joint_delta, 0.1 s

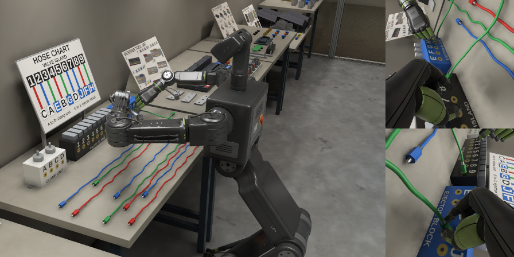R joints 68 59 -73 71 124 -46 -112, 617 -338 902, 65 2 -76, 2 100 4, 2, tips 14 34 124, 17 57 126, 7 45 63, -10 43 56, -22 41 51. L joints 84 24 -87 89 75 -45 -31, 564 -35 949, 50 0 -86, 0 100 0, 14, tips 15 -26 124, 15 -67 125, 7 -44 74, -10 -40 66, -21 -39 59. Torso joints 392. Base. Camera -368 1544 1804, 31 -85 -43, -93 -36 5

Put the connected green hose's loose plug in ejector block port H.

R502492502486500497495498t503528488i504473486m500499501r500500500l500500500 L500500500499501500499499t500500500i500501500m500500499r500500500l500500500 B500500500
